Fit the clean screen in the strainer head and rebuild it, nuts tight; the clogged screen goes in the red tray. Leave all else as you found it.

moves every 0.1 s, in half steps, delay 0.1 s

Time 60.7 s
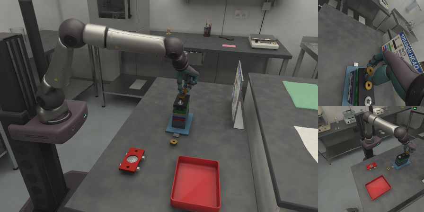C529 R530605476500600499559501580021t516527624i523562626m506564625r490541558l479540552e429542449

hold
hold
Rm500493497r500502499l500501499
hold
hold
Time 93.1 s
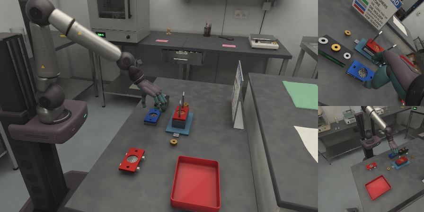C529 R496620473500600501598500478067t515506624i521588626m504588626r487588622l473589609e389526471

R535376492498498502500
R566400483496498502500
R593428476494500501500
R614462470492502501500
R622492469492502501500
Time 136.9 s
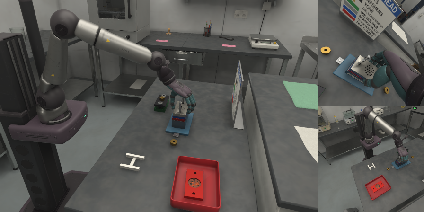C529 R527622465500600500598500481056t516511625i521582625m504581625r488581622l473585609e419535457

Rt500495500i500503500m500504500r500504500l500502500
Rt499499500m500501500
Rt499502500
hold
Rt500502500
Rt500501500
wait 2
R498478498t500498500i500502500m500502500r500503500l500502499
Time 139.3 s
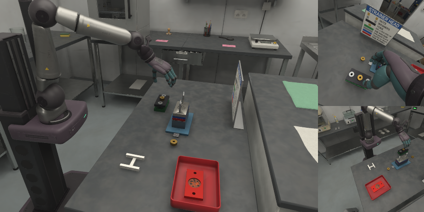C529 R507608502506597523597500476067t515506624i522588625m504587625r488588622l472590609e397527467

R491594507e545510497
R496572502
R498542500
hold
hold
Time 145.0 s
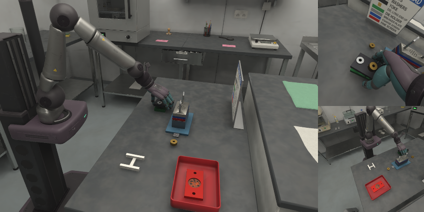C529 R506638504505597524597500478070t515504624i521589626m504589625r487590621l473588610e413531471

R500450504471506507500
R501444506467508509500
R500458504469508509500
R500480504475506507500
R498504500
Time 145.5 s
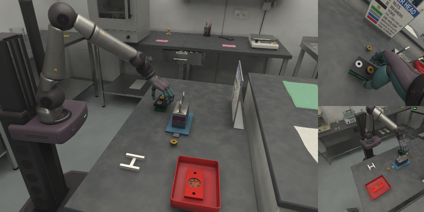C529 R506630504501600505596500473070t515504624i521589626m504589625r487590621l473587610e412531474

R498518500t500506500i500496500m500495500r500495500l499498500
R498518500l499498500
R498514500t500505500i500496500m500495500r500495500l499500499
Rt500505500i500496500m500495500r500495500l499503498
Rt500505500i500496500m500495500r500495500
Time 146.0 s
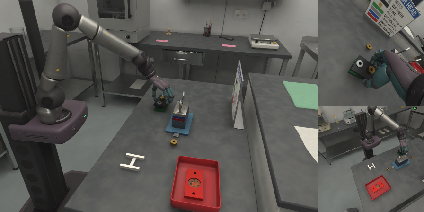C529 R506633504500600500596500472059t515510624i521585626m504584625r487584621l474582611e414532475

Ri500496500m500495500r500495500
Rt500499500i500495500m500498500r500495500l499508498
Ri500495500m500500499r500499500
Rt500502500i501500500m500499500
Rt500508500i500499500m500498500
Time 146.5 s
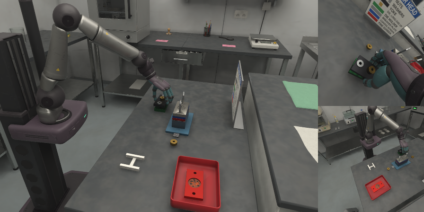C529 R507633504500600500596500472055t515511624i521580626m504580625r487579622l473589609e414532475

Rt500514499i500495500m500496500r500499500
Rt500516498i500493499m500495499r500498500
Rt500514498
Rt501515498i500492499m500494499
Rr500497500
R498498498500498500500
R498498498500494500500
R498498498500490498500
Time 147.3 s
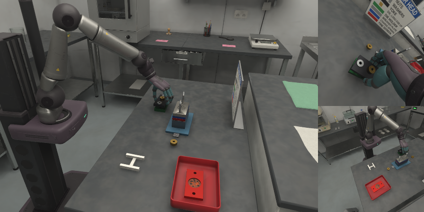C529 R506633504500600500596500473051t516513624i521580625m504580625r487579622l472590609e414532475

R498498498500486498500
R498498498500488498500t500508500i500496500m500497500r500499500
R498498498500492500500t499500500i500499500m500501500r500501500
Rt499498500i500502500m500502500r500503500l500502499
Rt499496500i500504500m500504500r500505500l500504498
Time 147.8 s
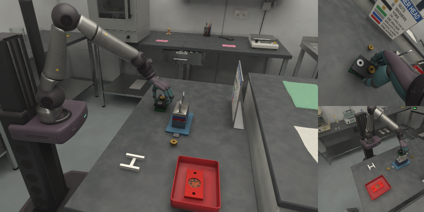C529 R507633504500600500598500480054t516512625i521581626m504581626r487580622l473590609e413531474

Rt499493500i500507500m500508500r500509500l500506498
Rm500506500r500507500l499504499
Rt499497500l499500500
Rl500497501
hold
hold
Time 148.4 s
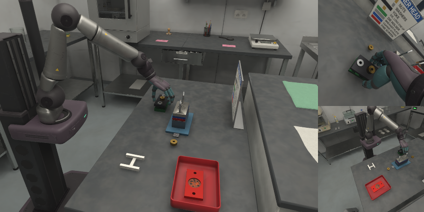C529 R506633504500600500598500480067t515505625i521588626m504587626r487588622l472591609e413531474

R498480498
R496460498502500500500
R496448498508500497500
R496450496519502496500
R496466496529502493500
R497482492535504494500
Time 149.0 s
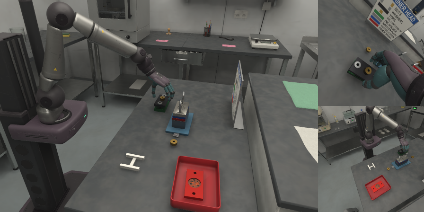C529 R506626504501600506598500480067t515505625i521588626m504587626r487588622l473591609e408529471

R495494493533502493500
R497496494525502495500
R496498496515502495500
hold
hold
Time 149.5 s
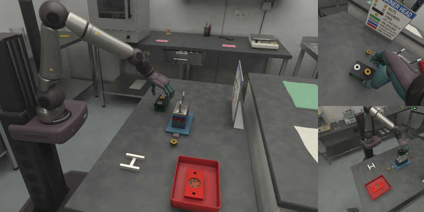C529 R506624504505597523598500478067t515505625i521588626m504587626r487588622l473591609e405529469

R498498498502500500500
hold
hold
hold
hold
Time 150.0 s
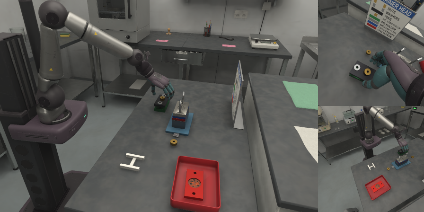C529 R506624504505597524598500478067t515505625i521588626m504587626r487588622l473591609e405529468

R498516500500502500500
R498536500
R498558500500504500500
R498564498
R498560498
R496548498
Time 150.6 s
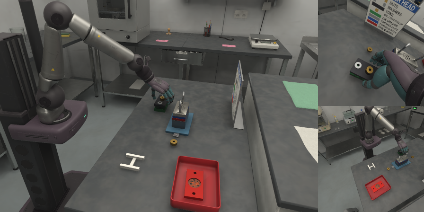C529 R506632504506597524597500476067t515505625i521588626m504587626r487588622l473591609e409530471

R498530500
hold
hold
Rt500503500i500497500m500497500r500497500l500497501
Rt500509500i500496500
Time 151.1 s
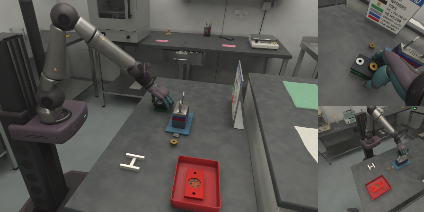C529 R506638504506597524597500476067t515505625i521588626m504587626r487588622l473591609e413531474

Rt501523498i500488500m500493499
Rt503536492i500481498m500489498l500499500
Rt500499500i500501500m501500500r500495500l500495500
Rt500494500m500501500r500496500l499500499
Rt500493500l500500499
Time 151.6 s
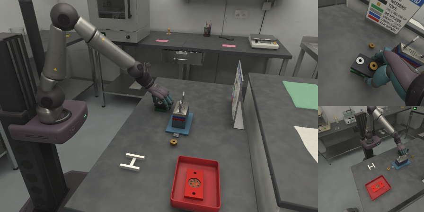C529 R506638504506597524597500476054t515514624i521583626m504583625r487585622l473584610e413531474

Rt500495500r500499500l500501500
Rt500499500r500499500
Rt500501500r500498500l500498500
Rt500512500i500495500m500497500l500498500
Rt501525496i500488498m500494499
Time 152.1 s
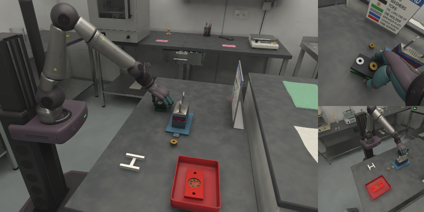C529 R506638504506597524597500476058t515510624i521583626m504583625r487583622l473584609e413531474

Rt503536491i499481497m500490498r500495500l500496500
Rt500502500i500498500m500499500r500494500l500495500
Rt500509499i500494500m500497500r500498500
Rt501516498i500491500m500496500r500498500l500499500
Rt501513498i500493499
Rt500510499i500495500m500497500
Rt501520496i500489499m501494499r500497500
Rt502533491i500482497m501491498r500496500l500498500
Rt503539488i499478496m500489498r500495499
Rt503540487i499477496m500487498r500494499l500497500
hold
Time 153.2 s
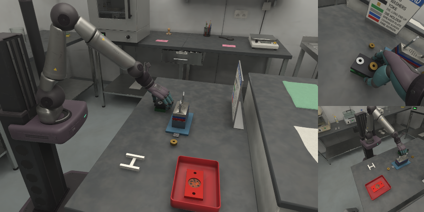C529 R506638504506597524597500476050t515516624i521581625m504581625r487582621l472581609e413531474

Rl500496501
R496498498500500500500i500477496m501487497
hold
Rl501499500
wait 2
R498478500
R498454500
R500420498
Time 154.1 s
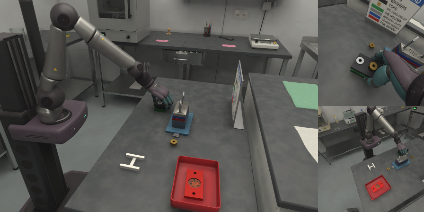C529 R506637504505597524597501476050t516516625i521581625m504581625r487581621l473581609e411531473

R500390500
R498370498
R498366498
R501366494
R503372488
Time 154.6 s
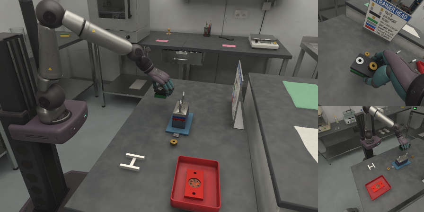C529 R506614504506597524597500476050t516516625i521581626m504581625r487581621l473581609e400527469

R513380471
R521394450t501540486
R534418427
R544442410e519506474
R549466397
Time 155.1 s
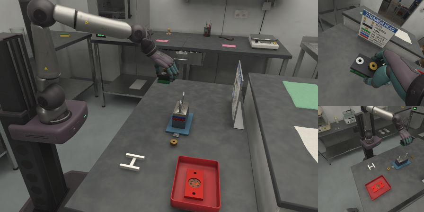C529 R512595494505597524597500476050t515516625i521581626m504581625r487581621l473581609e396527467

R554482391
R552490389500500500500
R551492395
R546498404
R539506420500500500500
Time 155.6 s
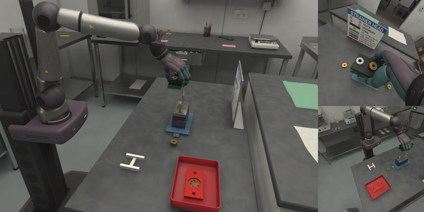C529 R522594475505597524597501477050t515516625i521581626m504581625r487581621l473581609e403529460

R524520442
R514526465
R504522484
hold
hold
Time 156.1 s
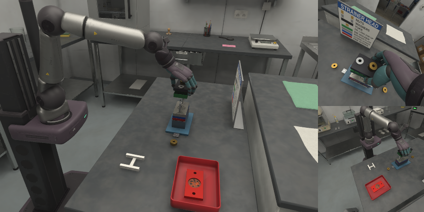C529 R526599465505597524597501477050t515516624i521581626m504581625r487581621l473581609e409532455

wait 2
R498494498
R498496498502500500500
R496498498
R496502498
R496504498
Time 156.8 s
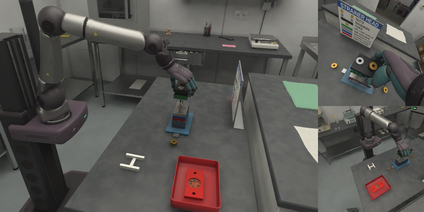C529 R526600465505597525597501477050t515516624i521581626m504581625r487581621l473581609e410532455

R498508498
R498508498
R498508500
R496508500
R496508500
